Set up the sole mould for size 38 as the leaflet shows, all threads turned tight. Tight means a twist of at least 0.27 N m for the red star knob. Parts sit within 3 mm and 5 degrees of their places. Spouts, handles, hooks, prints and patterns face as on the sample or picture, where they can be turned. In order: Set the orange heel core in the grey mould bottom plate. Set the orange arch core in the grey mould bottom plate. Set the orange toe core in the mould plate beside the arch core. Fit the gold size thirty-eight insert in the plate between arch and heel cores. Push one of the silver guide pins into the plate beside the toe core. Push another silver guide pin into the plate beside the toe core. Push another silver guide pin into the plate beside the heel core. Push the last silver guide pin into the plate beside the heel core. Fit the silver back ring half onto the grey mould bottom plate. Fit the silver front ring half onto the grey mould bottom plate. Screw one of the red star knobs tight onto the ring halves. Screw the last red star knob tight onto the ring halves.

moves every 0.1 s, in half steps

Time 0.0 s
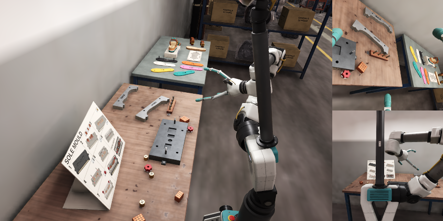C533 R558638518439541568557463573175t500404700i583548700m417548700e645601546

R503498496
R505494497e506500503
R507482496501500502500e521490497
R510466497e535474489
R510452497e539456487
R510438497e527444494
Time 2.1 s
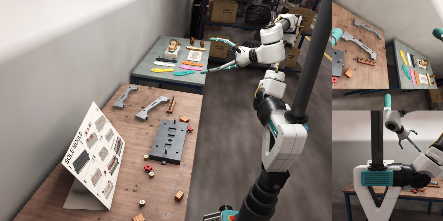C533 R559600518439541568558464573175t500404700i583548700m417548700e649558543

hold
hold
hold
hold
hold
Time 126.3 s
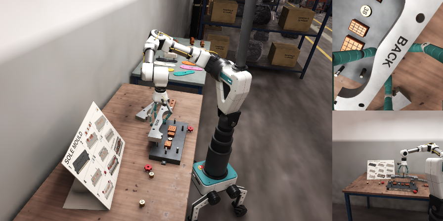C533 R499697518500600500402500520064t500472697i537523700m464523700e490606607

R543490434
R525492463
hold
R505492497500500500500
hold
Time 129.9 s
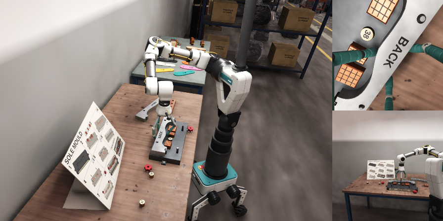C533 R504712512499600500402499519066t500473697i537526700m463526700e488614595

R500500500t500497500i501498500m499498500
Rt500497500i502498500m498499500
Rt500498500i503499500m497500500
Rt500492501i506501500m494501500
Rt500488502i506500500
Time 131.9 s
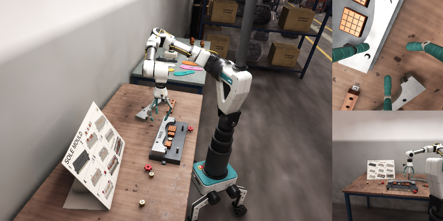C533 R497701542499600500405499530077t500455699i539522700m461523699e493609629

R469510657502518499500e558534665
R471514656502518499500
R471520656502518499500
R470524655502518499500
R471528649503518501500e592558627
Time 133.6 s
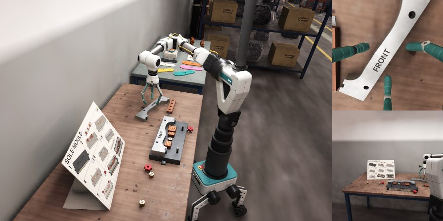C533 R485710598500600500414500550077t500455699i539522700m461523699e522628678

hold
hold
R503506498t500497500i502501500m498501500
R502518499500502500500t500493500i506504500m494503500
R503534501
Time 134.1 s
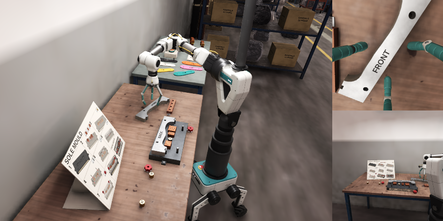C533 R485712598500600500414500551086t500450699i543525700m457525699e522628678

R503542501
R504542500
R503534498
R502520499
hold
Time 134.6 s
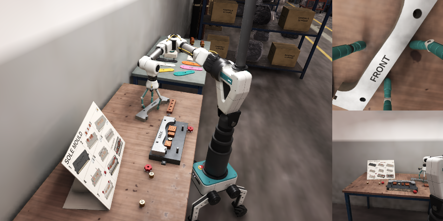C533 R485720598500600500414500551091t500448699i545526700m455526699e521630678

hold
hold
Rt500514500i492495500m508496500
Rt500516502
Rt500525497
Rt500526494
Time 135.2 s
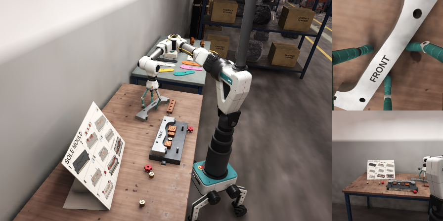C533 R485720598500600500414500551067t500467700i538522700m463522699e521630678

Rt500526493
Rt500525492m500499500
Rt500525491i499496499m500494500
Rt500525491i498490499m501488500
Rt500524490i497484498m501481500
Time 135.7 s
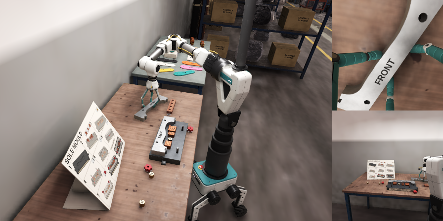C533 R485720598500600500414500551061t500483696i537528700m463529700e521630678

Rt500524490i497477498m504477499
R503496498i494476497m507475498
Ri492474497m509473497
R503496498497500499500
hold
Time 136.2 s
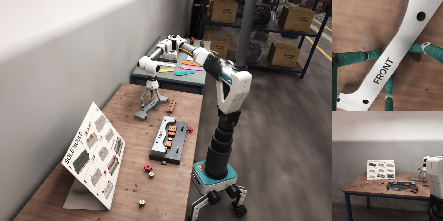C533 R485720598500600501414499551059t500480696i537524699m463525700e521630677

hold
hold
R503478498
R502460499e508492507
R502440499e513488507
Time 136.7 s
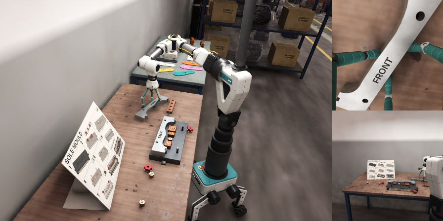C533 R485719598500600500414500551059t500479696i537523700m463523700e521629678

R504428495500502500500
R509426488500510500500
R515432473500522500500
R524442452500540500500
R534450433500556500500e467466466
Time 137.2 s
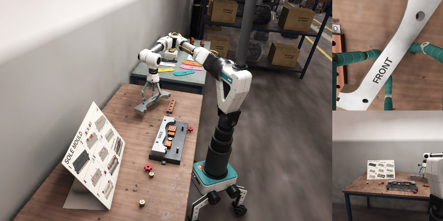C533 R487706595500600500420500560059t500479696i537523700m463524700e520625677

R541458417500570500500e457456453
R545462408500578500500
R548464406499582498500
R550468405499584498500
R549472404497584499500e455454424
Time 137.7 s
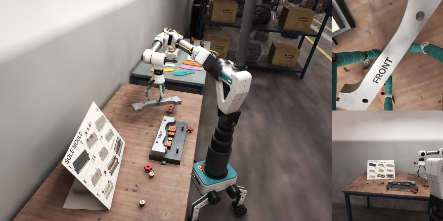C533 R495699577501600500463500593059t500479696i537523700m463523700e509615663

R549474404498584501500
R549478404500584500500
R550482405500584500500
R549486404500584500500
R548488406498584501500e472460406
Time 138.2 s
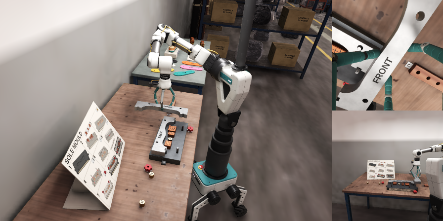C533 R505696557501600501523499597059t500479696i537523700m463523700e499605643

R549488404498584501500e478456400
R550490405498586501500e484456399
R550492405498586501500e488462397
R548492406498584501500e496462395
R547492405498584501500e500464394
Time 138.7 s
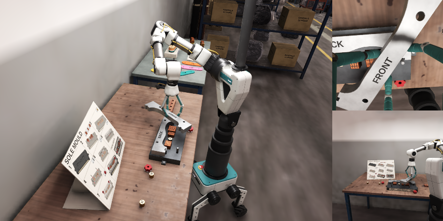C533 R515696537500600500576500566059t500479696i537523700m463523700e495596618

R547492405499584498500e508464395
R548494406499584498500
R548494406500584500500
R548494409498580501500
R543492416498574501500
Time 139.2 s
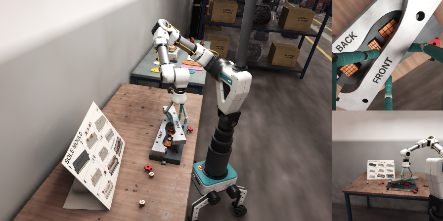C533 R524696519501600500599499516059t500479696i537523700m463523700e498588594

R536492434498560501500
R526494453500544500500
R515494473500524500500
hold
hold
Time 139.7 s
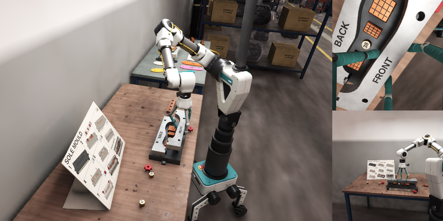C533 R529696507501600500598499480059t500479696i537523700m463523700e502586583

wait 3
R504494500
hold
hold
R504500500
R503508501501502502500
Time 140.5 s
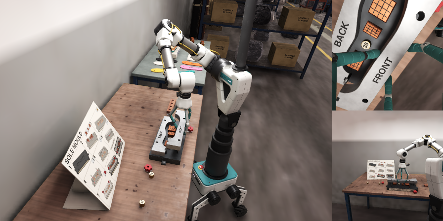C533 R529696507501600500598499480059t500479696i537523700m463523700e502586584

R503514501
R503516501
R504514500
R503514501
R502514499
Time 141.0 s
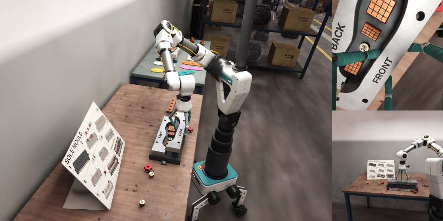C533 R530701507501600500598499480059t500479696i537523700m463523700e501587582

R502514499
R503512498
R503512498
R504512500
R503514501
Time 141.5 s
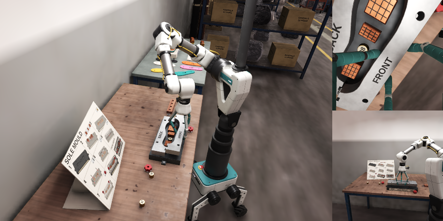C533 R529705507501600500598499480059t500479696i537523700m463523700e500589580

R503514501
R502512499
R502512499
R502512499
R503512501
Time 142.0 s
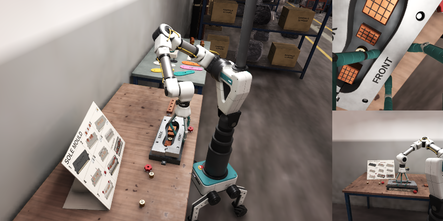C533 R529710507501600500598499480059t500479696i537523700m463523700e500591578

R504512500
R504506500
hold
hold
R502502499t500522493i500499500m500498500
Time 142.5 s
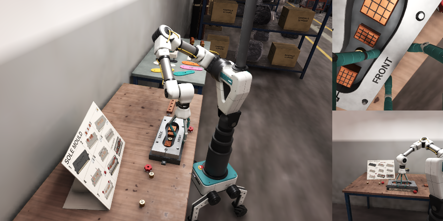C533 R529712507500600500598499480059t500479696i537523700m463523700e499593578

Rt500507498m500499500
Rt500499500i500499500m500499500
Rt500497500i501498500m499498500
Rt500497500i502499500m498499500
Rt500498500i503500500m497500500
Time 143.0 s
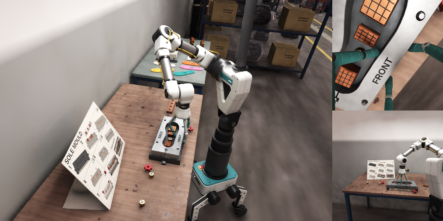C533 R529712507500600500598500480065t500475697i538525700m462525700e499593577

Rt500492501i506502500m494501500
Rt500484502i507502500m493501500
Rt500485502i504501500m496500499
Rt500490502i500499500
R503494498t500496501i497498500m502499500
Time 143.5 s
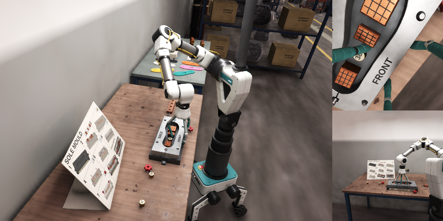C533 R529712507500600500598500480084t500457699i544526700m455526699e499593577

R503482498i496497500
R503468498i496497500
R503454501i497498500e506480519
R502448499500498500500i498498500e507476524
R493448488500490500500t500499500i498498500m502499500e504484519
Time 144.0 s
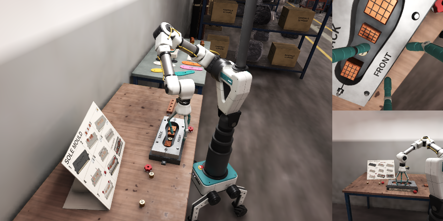C533 R529705507500600500598500480079t500457699i539523700m457525700e500590580

R484456475500478500500m503498500e498500505
R466466452502460499500m504498500e491520489
R452472435502442499500m503498500
R439478420500428500500
R431482410500420500500
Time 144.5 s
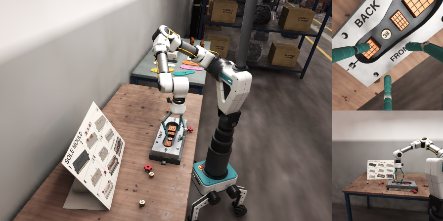C533 R522698498501600500599499510076t500456699i538522700m461523700e499593577

R428488408499416503500
R428492405499414503500
R428496405499414503500
R427500406499414503500
R427508406498412501500
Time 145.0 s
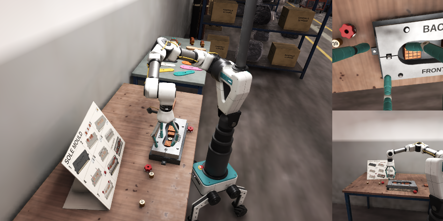C533 R506697478501600501575499566076t500456699i538522700m461522700e498605564

R427516406498414501500
R431528410498416501500
R437540416499424503500
R451560433499438503500
R464574452499456503500
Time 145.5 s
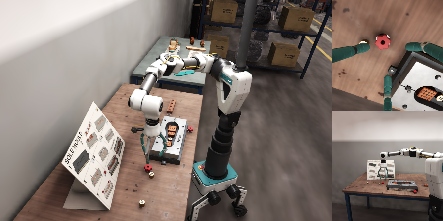C533 R490706458501600501523499597076t500456699i538522700m461522700e504621547

R480558472499474503500
R491532489
hold
hold
R503498501498500501500
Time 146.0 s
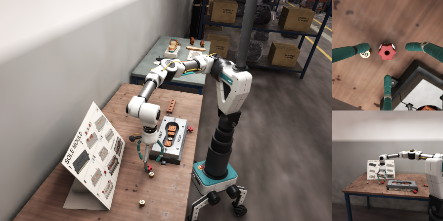C533 R488712456500600501515499599076t500456699i538522700m461522700e506627543

hold
hold
hold
R502506499t500506500i495497500m505497500
R502516499500502500500t500511500i490494500m510494500
R502530499t500512500i489494500m511494500
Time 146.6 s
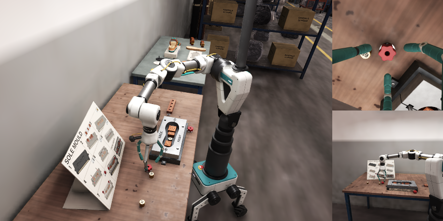C533 R488713456500600500515500599064t500462700i533519700m466520700e506627543

R502540499500504500500t500502500i497499499m503498499
R502540499t500508499i490495498m510494498
R502532499t500501500i499499500m501499500
R503518501t500507499i492495499m508495499
Rt500500501i501500501m499501501
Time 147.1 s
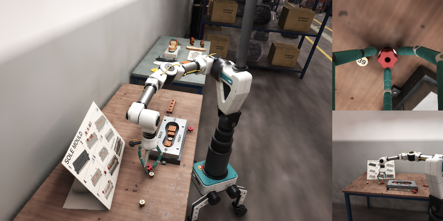C533 R488720456500600500517500599044t500471699i524514699m476514699e506632542

hold
hold
Rt500503500i498499500m503498500
Rt500506500i495498500m505497500
Rt500506500i495498500
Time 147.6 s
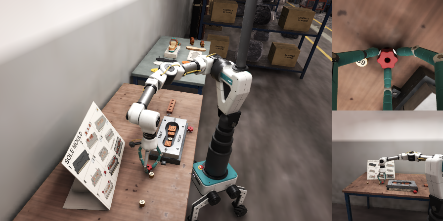C533 R488721456500600500517500599036t500476700i521512700m479512700e506632542

Rt500506500i496497500m505497500
Rt500502500i496497500m505497500
Rt500505498i494496498m506496498
Rt500512496i486493495m513492495
Rt500518494i479489492m520488492
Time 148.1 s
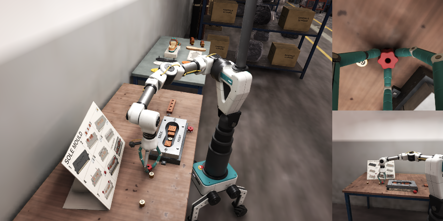C533 R488721456500600500517500599031t500479699i519511699m481511700e506632542

Ri479488492m522487491
hold
hold
R502480499i479489492
R502462499
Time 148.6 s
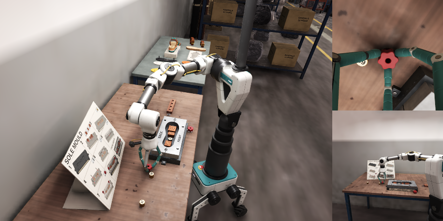C533 R488719456500600500517500599030t500479699i519511699m481511699e506632542

R502444499
R505436502500498500500
R509432509500490500500
R518434515500480500500
R530438529500464500500e484452529
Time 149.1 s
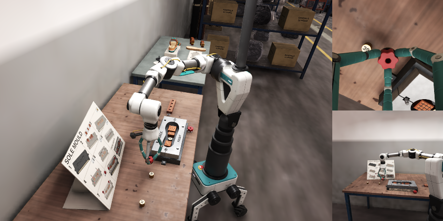C533 R490706457500600500510500599030t500479699i519511699m481511700e505624545

R540444539502448499500i478490492e482450545
R550450548501434497500
R555460554501426497500
R559470556499424498500
R560482558500422500500
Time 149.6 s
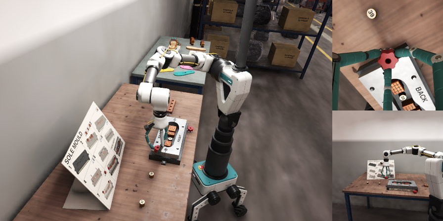C533 R499698466500600500467500594030t500479699i518511699m481511700e500614556

R558492555500426500500
R553500550502432499500
R543506540502446499500
R532508528502460499500
R520506516502476499500
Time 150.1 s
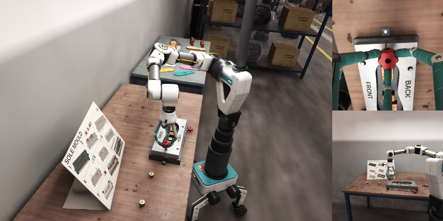C533 R509698477500600500427500568030t500480699i518511699m481511700e496613564

R510502506
hold
hold
hold
R503506498
R504512495
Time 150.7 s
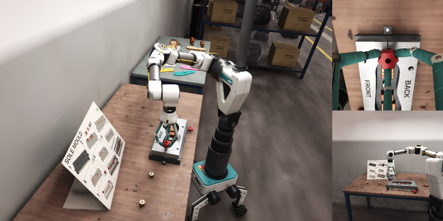C533 R510699477501600500425500566030t500480699i518511699m481511700e496613564

R503516496t500515496i478491492
R503514498
R502512499
R504512500
R502512499
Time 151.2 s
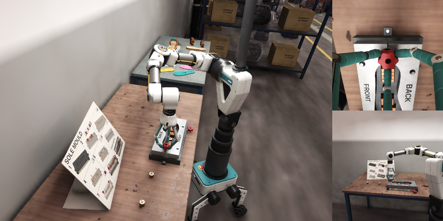C533 R510703477501600500425500566030t500480699i518512699m480511700e495615564

R503512501499508503500
R503506501499546503500
R503502501500590500500e505484497
R503500501500624500500
R502500499500638500500
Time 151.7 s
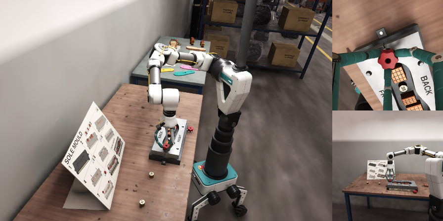C533 R510704477500600500467500594030t500479699i518511699m481511699e496613564

R503500501500642500500
R503500501500642500500
R504498500500642500500
R504498500500642500500e512474493
R504498500500642500500
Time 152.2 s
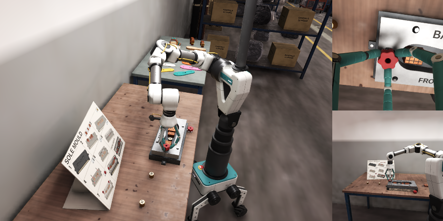C533 R510704477500600500564500577030t500479699i518511699m481511699e498608563

R504498500500636500500
R505500497500596500500
R505498497500552500500
hold
hold
